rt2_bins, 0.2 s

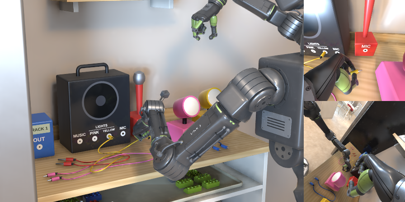R 496 1 413, 6 3 -100, -5 100 3, 32, tips 16 14 110, 16 79 111, 6 44 75, -10 40 66, -22 39 60. L 592 172 34, 14 -54 -83, -95 -32 5, 0, tips 16 -35 106, 19 -55 108, 7 -45 63, -10 -44 55, -22 -42 50. Base. Camera -811 1146 627, 80 -55 -25, -57 -82 0

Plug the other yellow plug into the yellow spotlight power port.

0 128 128 128 128 128 128 181 128 131 128 128 127 129 128 128 128 128 128 128 128 128 128 97 121 136 104 132 116 255 129 124 125 129 132 124 128 128 128 128 128 128 128 128 129 128 128 128
